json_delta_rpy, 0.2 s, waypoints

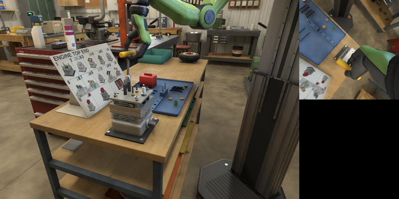R 624 -174 1105, 55 -37 -75, -52 56 -65, 14, tips 15 32 124, 21 61 125, 4 61 125, -13 59 122. Base. Camera 867 502 1240, -40 -82 -42, -90 44 -1

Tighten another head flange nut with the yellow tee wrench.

{"arm": {"position": {"x": 0.1, "y": -0.5, "z": -3.7}, "rotation": {"roll": -0.2, "pitch": -0.2, "yaw": 0.1}, "grip": 0.00, "thumb": {"thumb_x": -1.0, "thumb_y": 17.0, "thumb_z": -6.0}, "index": {"index_x": -0.4, "index_y": -10.3, "index_z": -3.3}, "middle": {"middle_x": 0.7, "middle_y": -6.5, "middle_z": -2.2}, "ring": {"ring_x": 0.5, "ring_y": -4.4, "ring_z": -1.5}}}
